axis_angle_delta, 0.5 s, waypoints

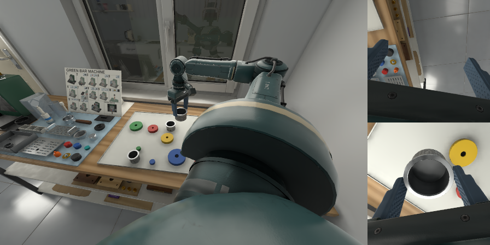R 339 -504 171, 0 -1 -100, 19 98 -1, 67. L 480 31 351, 0 0 -100, 0 100 0, 110. Base. Head -60 40. Camera 72 -74 518, 38 -66 -64, -87 -50 0

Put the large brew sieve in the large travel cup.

right position: -13.9 -14.0 4.2; rotation: 0.02 0.01 -1.00 4.8; gripper: 5.7
left position: 0.0 0.0 0.0; rotation: 0.63 -0.73 -0.28 0.1
base: 0.0 0.0 0.0
